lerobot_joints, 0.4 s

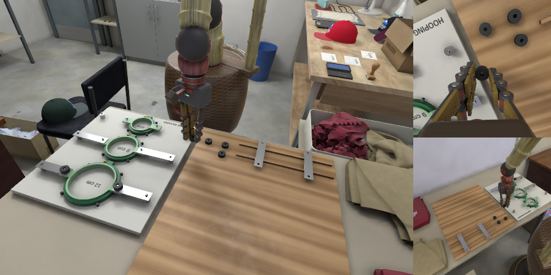R joints -34 4 38 110 1 28 -148, 386 243 86, 0 1 -100, -1 100 1, 22. Torso joints 214. Base. Camera 832 615 559, -62 -45 -64, -61 79 4
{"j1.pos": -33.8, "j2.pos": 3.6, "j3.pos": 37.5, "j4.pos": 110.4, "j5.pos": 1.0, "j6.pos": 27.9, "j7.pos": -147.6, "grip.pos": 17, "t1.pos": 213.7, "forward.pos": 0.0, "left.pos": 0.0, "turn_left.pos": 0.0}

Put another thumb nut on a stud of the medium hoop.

{"j1.pos": -21.3, "j2.pos": 6.1, "j3.pos": 34.9, "j4.pos": 105.8, "j5.pos": 0.2, "j6.pos": 32.9, "j7.pos": -159.3, "grip.pos": 13, "t1.pos": 213.6, "forward.pos": 0.1, "left.pos": 0.0, "turn_left.pos": 0.0}
